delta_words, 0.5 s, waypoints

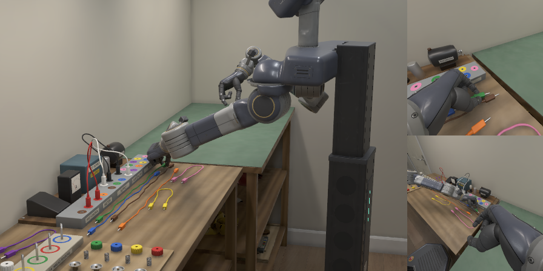R 102 441 2349, 6 82 -57, -99 0 -10, 14, tips 15 26 124, 15 66 125, 7 44 74, -10 40 66, -21 39 59. L -153 656 2249, 19 83 52, 90 6 -43, 0, tips 15 -36 124, 17 -57 126, 6 -45 63, -10 -41 57, -22 -41 51. Base. Camera 681, 0 24 97, 100 0 0

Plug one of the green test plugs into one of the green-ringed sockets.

R right 0 tipaway 0 open 1t500500500i500501500m500500500r500500501l501500500 L right 5 up 62 near 27 tipnear 16 cw 14 tipleft 9 open 1t503470486i505531484m500500500r500498499l500500500 B500500500
